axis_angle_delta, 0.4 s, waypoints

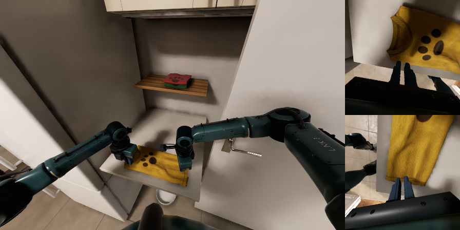R 406 -98 922, 0 0 -100, 100 0 0, 9. L 474 154 919, 0 -1 -100, -42 -91 1, 11. Base. Head -8 36. Camera 116 -12 1445, 80 -11 -59, -14 -99 0

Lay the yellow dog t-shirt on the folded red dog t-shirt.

right position: 4.7 0.4 0.4; rotation: 0.01 -0.01 1.00 18.2; gripper: 3.0
left position: -0.9 -2.0 0.3; rotation: 0.38 0.80 -0.47 0.1; gripper: 2.7
base: 0.0 0.0 0.0
